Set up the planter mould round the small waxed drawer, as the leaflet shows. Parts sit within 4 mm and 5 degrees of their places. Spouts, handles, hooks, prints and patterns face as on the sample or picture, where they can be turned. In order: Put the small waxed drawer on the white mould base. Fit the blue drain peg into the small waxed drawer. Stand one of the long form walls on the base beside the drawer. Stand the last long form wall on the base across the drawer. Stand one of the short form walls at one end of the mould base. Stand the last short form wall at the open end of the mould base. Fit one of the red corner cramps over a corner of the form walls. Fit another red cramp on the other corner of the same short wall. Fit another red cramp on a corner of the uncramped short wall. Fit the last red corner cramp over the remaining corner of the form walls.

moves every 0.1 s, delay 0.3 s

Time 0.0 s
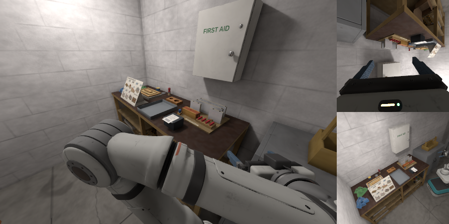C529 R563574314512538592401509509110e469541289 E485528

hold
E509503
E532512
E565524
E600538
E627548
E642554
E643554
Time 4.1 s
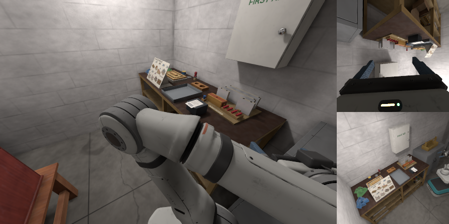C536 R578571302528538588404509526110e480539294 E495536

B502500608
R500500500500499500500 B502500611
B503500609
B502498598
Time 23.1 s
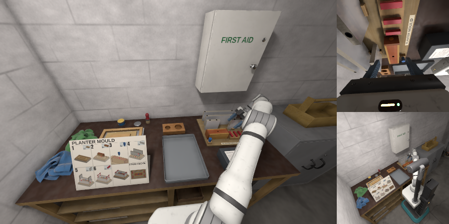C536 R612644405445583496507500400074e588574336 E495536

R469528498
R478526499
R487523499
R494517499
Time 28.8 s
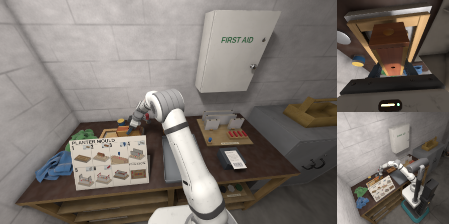C536 R420648396445584496508500400057e493553330 E495536

R490499500
hold
R500499499
hold
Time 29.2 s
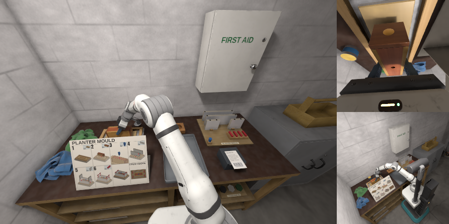C536 R407648395445583496508501400057e487557330 E495536

R500499500
hold
hold
hold
hold
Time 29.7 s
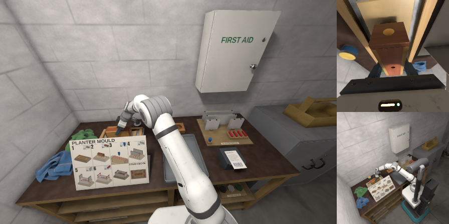C536 R407648395445583496508501400057e487557330 E495536

hold
hold
R500499499
hold
R499499499500499500500
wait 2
R500499500
hold
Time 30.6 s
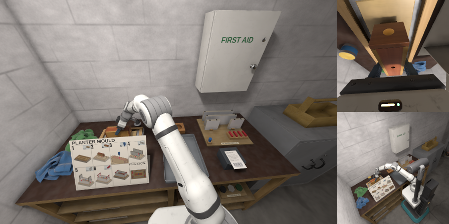C536 R407648395445583495509501400057e487557330 E495536

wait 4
R500501500
R500503500
R500506500
R500508499
R500509499
R500509500
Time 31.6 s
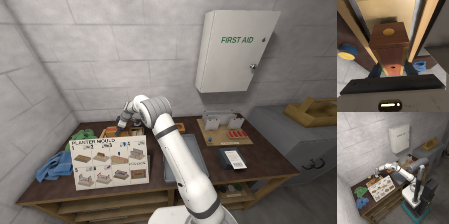C536 R406649395445583495509501400057e487558330 E495536

R500508500
R500508500
R500506500
R500504500
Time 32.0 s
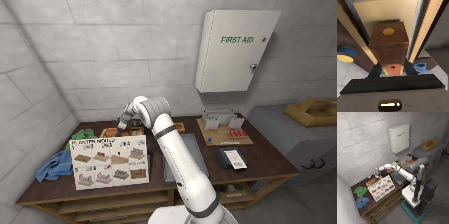C536 R406652395445583495509501400057e486559331 E495536

hold
hold
hold
R500500500500500500513
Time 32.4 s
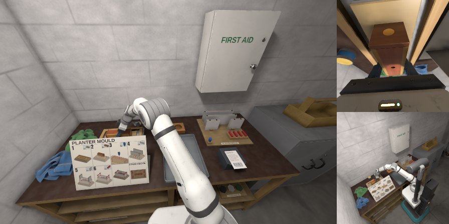C536 R406655395445583495509500400057e485560332 E495536

hold
hold
hold
hold
hold
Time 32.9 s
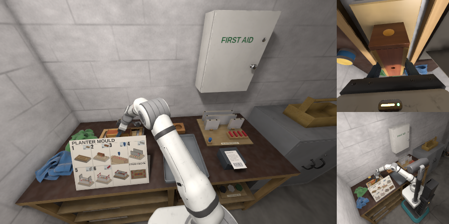C536 R406655395445583495509500400070e485560332 E495536

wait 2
R501494499
R501488499
R504478499500500499500
R508473499500499498469
R520473497501498496500
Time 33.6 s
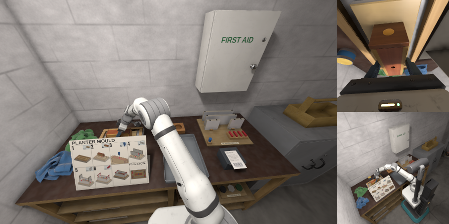C536 R407653395445583495509500400070e486559331 E495536

R533479495501497493500
R547487493501496489500
R556494492502495487500
R560498490502495486500
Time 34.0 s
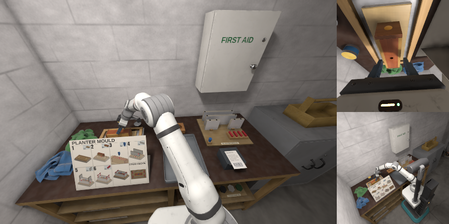C536 R414643394450586495511501401049e491552328 E495536

R561499490502495486500
R562499491502494485500
R562499491503494485500
R562498491503495485500
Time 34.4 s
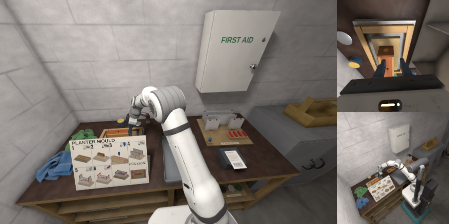C536 R440641390468595495519501402039e499544323 E495536

R562498491503495486500
R562498492503495486500
R563498492504494486500
R562497492504494486500
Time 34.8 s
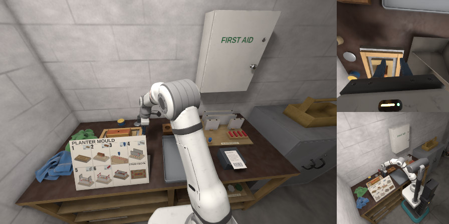C536 R462640387485599497526501403039e507537317 E495536

R562497492504494486500
R562497492505495486500
R562497492505495486500
R562496492505495486500
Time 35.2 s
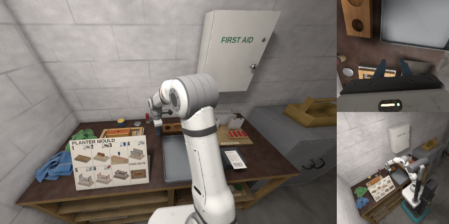C536 R490639383506600503534500406039e514531310 E495536

R562497493505494486500
R562497493506494486500
R562496492506495486500
R561495493507495486500
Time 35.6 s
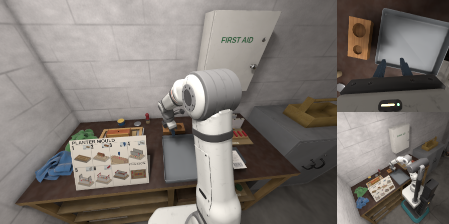C536 R511638380521597510540500409039e521527303 E495536

R561495493507495487500
R557496493506495488500
R551496494505496489500
R537497496504497492500
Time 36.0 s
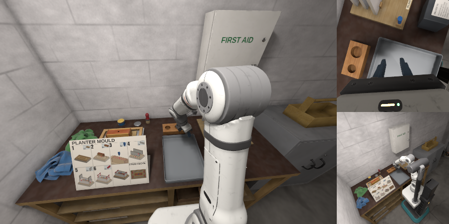C536 R536636377537590521547501412039e527523295 E495536

R524498498503498495500
R511500499502499497500
R504500500
hold
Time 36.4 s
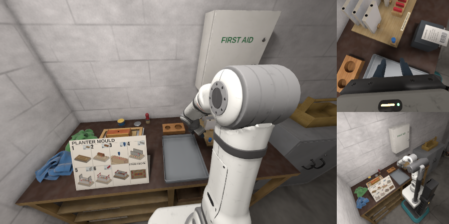C536 R552635375546585528551500414039e530522292 E495536

hold
hold
R500500500
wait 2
R505503503
R512507507
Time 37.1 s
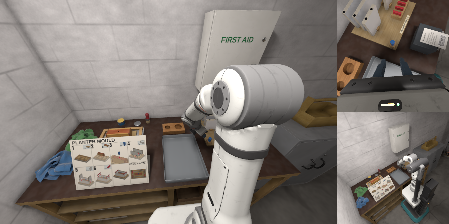C536 R553635375547584528551500414039e531522291 E495536

R522513512
R529517517
R534520520
R536522521
R533524519
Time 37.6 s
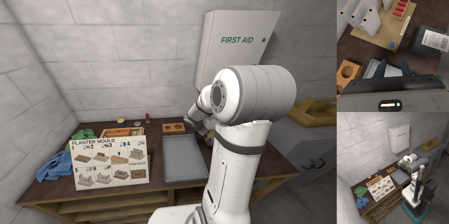C536 R560640380547584528551500414039e533524298 E495536

R529527516
R520530512
R512532507
R505529504
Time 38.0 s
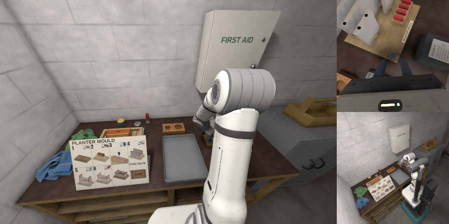C536 R574650387547584528551500414039e538530311 E495536

R503524501
R502516501
R501510500
hold
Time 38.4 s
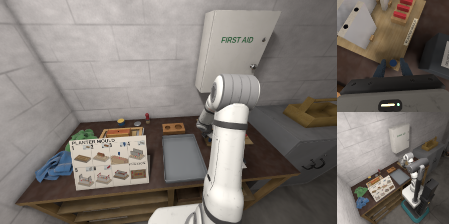C536 R577660389547584528551500414039e541536321 E495536

R500501500
hold
R500500500500500500461
hold
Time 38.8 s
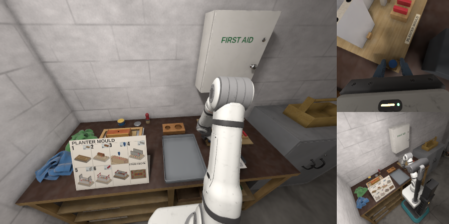C536 R577664390547584528551500414039e542537323 E495536

hold
hold
hold
hold
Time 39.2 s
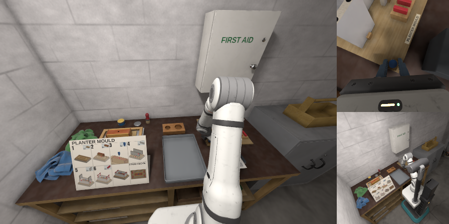C536 R577664390547584528551500414022e542537323 E495536

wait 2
R500494500
R498488500
R492481500500499500500
R484478500
R470479501499498500500
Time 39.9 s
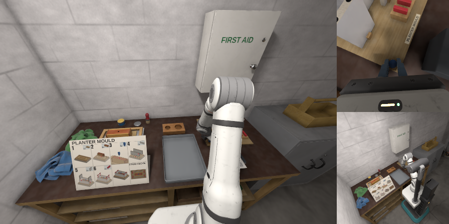C536 R577663389547584528551500414021e542536321 E495536

R457483502500497500500
R448488503500496500500
R444491502500496500500
R442492502500496500500
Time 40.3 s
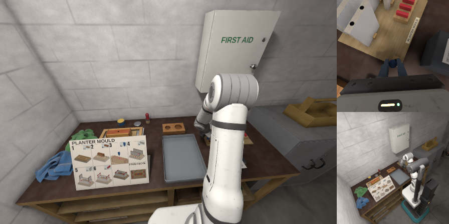C536 R569655390546584529553500415021e536532316 E495536

R441492502500496501500
R442492502500496501500
R442492503500496500500
R442492503500496500500
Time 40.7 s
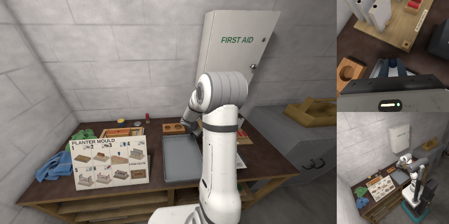C536 R546651391545583532558500418021e526531313 E495536

R442492502500496500500
R442492502500496501500
R442492502500496501500
R442493503499496500500
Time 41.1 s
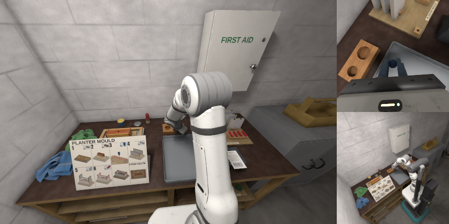C536 R523648392543583534562500422021e516531311 E495536

R442493502500495500500
R442492502500495500500
R443492502500496501500
R442492503500496501500
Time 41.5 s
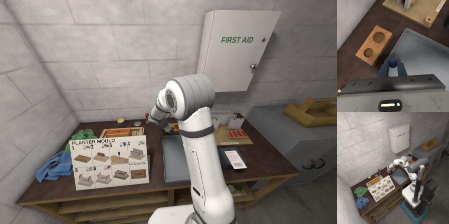C536 R499644393541584536566499425021e507534311 E495536

R442493503500496500500
R442492502500496500500
R442493502500496500500
R442494502500495501500
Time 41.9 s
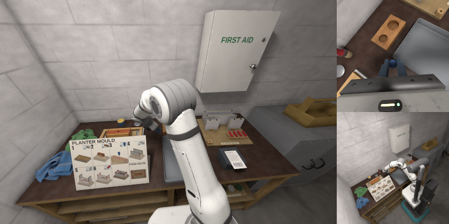C536 R476641394539584539571500429021e496538312 E495536

R442495502500495501500
R442497502500496500500
R442499502500496500500
R441500502500496500500
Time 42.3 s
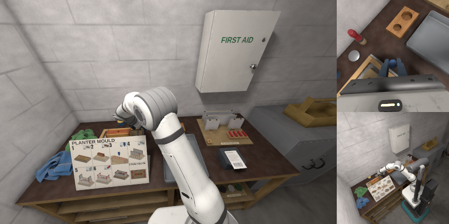C536 R452638395536584541575500434021e485544313 E495536

R443500502501496501500
R446500502501496501500
R452500502500496500500
R465500502500497500500
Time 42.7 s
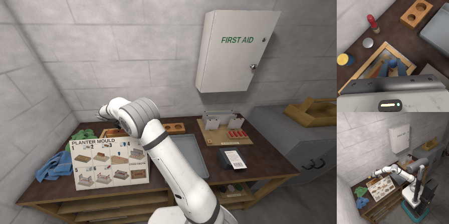C536 R428638396535584542578499438021e472556315 E495536

R478500502
R490499501
hold
R499500500
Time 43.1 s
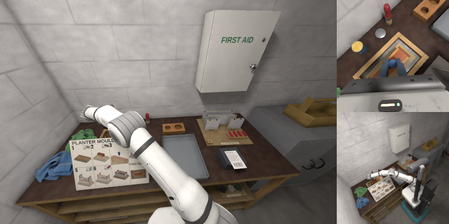C536 R411638396533584544581500441021e464567317 E495536

hold
hold
hold
hold
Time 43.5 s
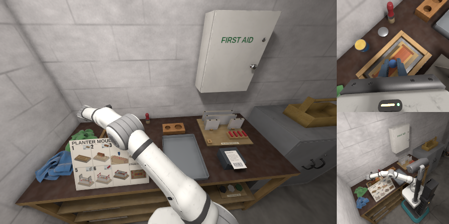C536 R409638397532584544581500441021e463568317 E495536

R500502500
R500504500
R500508501
R499509501
R499510500
R500509500
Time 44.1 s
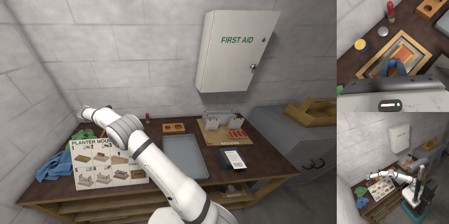C536 R409639397532584544581500441021e463569317 E495536

R500509500501499500500
R500510500
R500513500500500500500
R501515501
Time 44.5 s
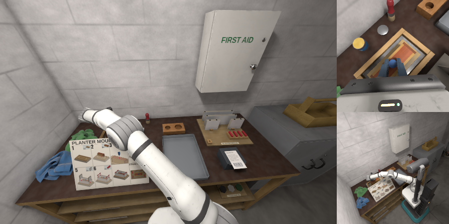C536 R409642397532584545581500441021e462570318 E495536

R501517501498500500500
R501517501
R501519501
R501520501
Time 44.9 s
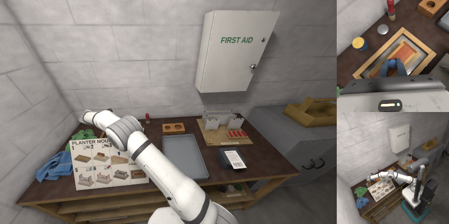C536 R409645397532583546581501442021e462571318 E495536

hold
hold
hold
R501507500
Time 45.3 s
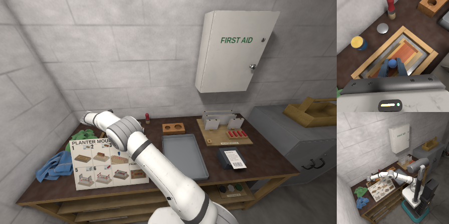C536 R408647398532583546581501442022e461572319 E495536

R500502500499500500515
R500500500
hold
hold
hold
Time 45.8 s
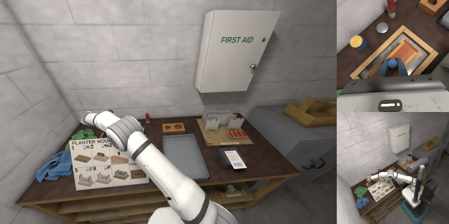C536 R409647397532583545581501442033e462571318 E495536

hold
R500494500
R501488500
R506480501500501500500
R513475503500502499497
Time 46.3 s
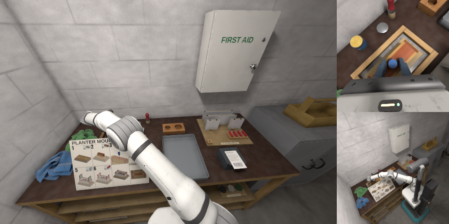C536 R409647397532584545581501442036e462571318 E495536

R526477507501505499500
R538482511502507499500
R550489514502508498500
R555493516502509498500
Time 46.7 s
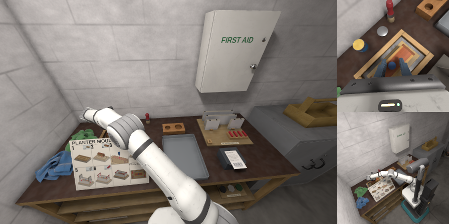C536 R414638398533583544579500439035e465566318 E495536

R558496516502510498500
R558496516501510498500
R558495516501509498500
R558495516502509498500
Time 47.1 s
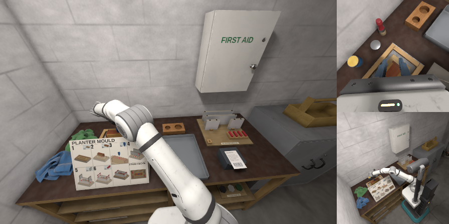C536 R432634404540581543573501431033e475557320 E495536

R558495516502510498500
R558495516502510497500
R558496516501510497500
R558495515501510498500
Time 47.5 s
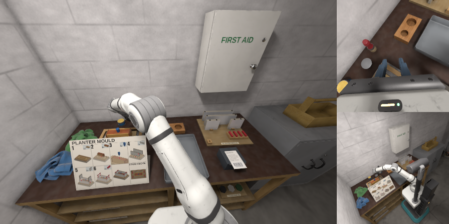C536 R456633410547579539563501422033e486551322 E495536

R558495515501510498500
R558495516501509497500
R558496516501509497500
R558495516501510497500
